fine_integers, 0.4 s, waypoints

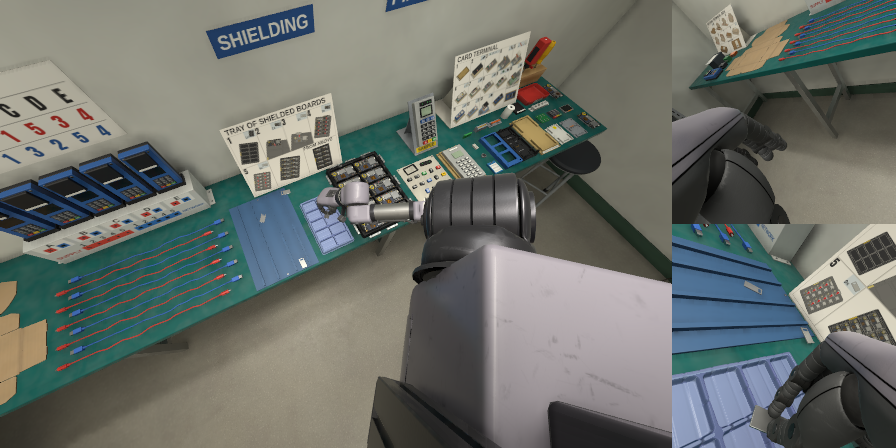R 313 -472 49, 0 0 -100, 97 -24 0, 0, tips 15 38 124, 21 54 125, 5 44 64, -12 41 58, -28 39 52. L 299 359 194, 0 0 -100, -100 0 0, 96, tips 15 12 123, 26 -105 124, 5 -106 125, -16 -106 122, -40 -102 103. Base. Head -76 66. Camera 175 -58 900, 10 -40 -91, -97 -24 0
31308,-47228,4948,24705,19317,6,0,1458,3817,12410,2098,5351,12536,500,4369,6432,-1158,4118,5785,-2750,3914,5223,29944,35949,19389,22215,-22199,9,9600,1503,1202,12308,2592,-10545,12443,500,-10621,12529,-1612,-10634,12168,-3973,-10203,10318,0,0,0,-13261,11485

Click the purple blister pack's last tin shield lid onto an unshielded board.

30020,-47369,5005,23108,21300,49,0,1559,4504,12192,2084,4728,12296,500,4369,6505,-1141,4073,5854,-2727,3921,5216,29927,35952,19386,22219,-22202,3,9600,1500,1198,12309,2592,-10543,12444,500,-10620,12530,-1612,-10634,12168,-3972,-10202,10318,-2,2,0,-13250,11484
